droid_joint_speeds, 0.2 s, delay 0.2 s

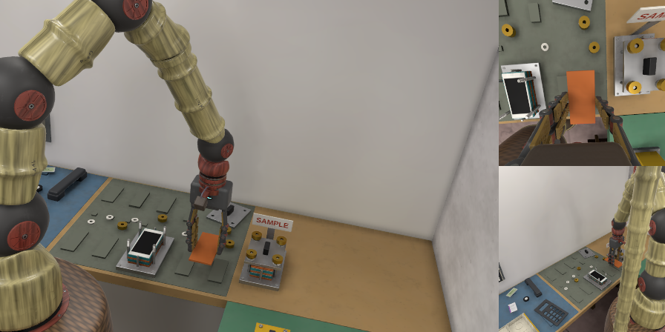R joints 15 7 35 106 0 31 -34, 483 -118 86, 1 0 -100, 33 -94 1, 56. Torso joints 206. Base. Camera -430 -691 883, 78 41 -47, 52 -85 12

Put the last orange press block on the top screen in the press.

[-0.48, -0.21, 0.06, 0.25, 0.01, -0.13, 0.42, 0.60, 0.000, 0.000, 0.000, 0.00]
